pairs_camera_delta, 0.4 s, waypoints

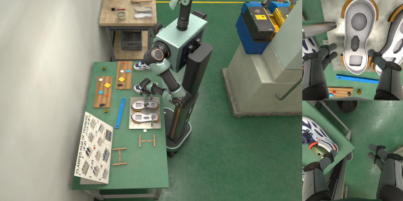R 50 -486 1889, -2 54 84, 65 -63 42, 77, tips 0 -48 145, 12 47 146, -12 46 147. L -48 7 1658, -4 54 84, 3 84 -54, 77, tips 0 47 145, 12 -46 147, -12 -46 146. Base. Camera 2323, 2 -54 -84

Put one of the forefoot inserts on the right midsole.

R: position x=+0 y=+0 z=+0 rotation rx=-0.1 ry=+0.0 rz=+0.0 grip=-1 thumb thumb_x=+0 thumb_y=+0 thumb_z=+0 index index_x=+0 index_y=+0 index_z=+0 middle middle_x=+0 middle_y=+0 middle_z=+0 | L: position x=+0 y=-7 z=-12 grip=+1 thumb thumb_x=+0 thumb_y=+0 thumb_z=+0 index index_x=+0 index_y=+0 index_z=+0 middle middle_x=+0 middle_y=-1 middle_z=+0 | base forward=+0 left=+0 turn_left=+0.0
